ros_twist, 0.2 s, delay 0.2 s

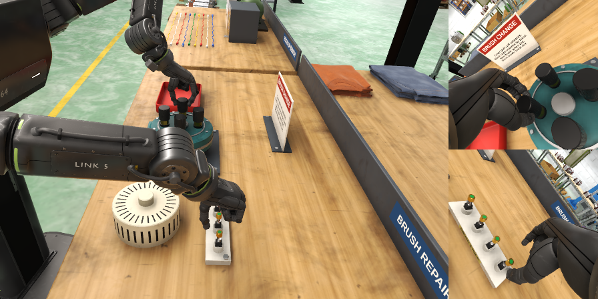R 675 -216 974, 0 0 -100, 81 58 0, 30, tips 13 10 105, 12 69 105, 5 37 62, -9 33 56, -18 33 50. L 487 156 1015, -1 -2 -100, -88 -47 2, 22, tips 11 -22 104, 20 -57 105, 5 -57 104, -8 -36 48, -19 -35 43. Base. Camera 731 -655 1435, -12 82 -56, 98 19 7

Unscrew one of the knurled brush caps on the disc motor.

right_twist: {linear: {x: 0.000, y: -0.005, z: -0.001}, angular: {x: 0.00, y: 0.00, z: 0.00}}
right_gripper: {position: 0.031}
right_thumb: {thumb_x: 0.000, thumb_y: 0.000, thumb_z: 0.000}
right_index: {index_x: 0.000, index_y: 0.000, index_z: 0.000}
right_middle: {middle_x: 0.000, middle_y: 0.000, middle_z: 0.000}
right_ring: {ring_x: 0.000, ring_y: 0.000, ring_z: 0.000}
right_little: {little_x: 0.000, little_y: 0.000, little_z: 0.000}
left_twist: {linear: {x: -0.001, y: -0.005, z: 0.004}, angular: {x: 0.00, y: -0.02, z: 1.88}}
left_gripper: {position: 0.009}
left_thumb: {thumb_x: -0.004, thumb_y: 0.037, thumb_z: 0.013}
left_index: {index_x: 0.004, index_y: -0.017, index_z: 0.005}
left_middle: {middle_x: 0.001, middle_y: -0.018, middle_z: 0.005}
left_ring: {ring_x: 0.000, ring_y: 0.000, ring_z: 0.000}
left_little: {little_x: 0.000, little_y: 0.000, little_z: 0.000}
cmd_vel: {linear: {x: 0.000, y: 0.000}, angular: {z: 0.00}}
